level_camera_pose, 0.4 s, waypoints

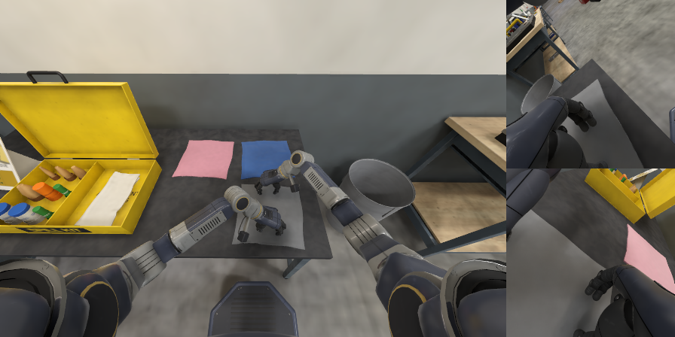R 67 669 418, 0 100 0, -100 0 7, 50, tips 15 14 124, 23 79 125, 6 79 125, -10 40 66, -21 39 60. L 63 669 239, 0 100 0, -100 0 8, 51, tips 15 -14 124, 24 -79 125, 6 -80 125, -10 -40 66, -22 -39 59. Base. Head 0 50. Camera 699, 0 77 64, 100 0 0
R517667355500600500400500507050t500500500i500500500m500500500r500500500l500500500 L516667310500600500400500508051t500500500i500500500m500500500r500500500l500500500 B500500500 E500500

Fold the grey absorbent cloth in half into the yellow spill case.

R517670355498600500400498507050 L516671310502600500400502508051i500499500m500500501
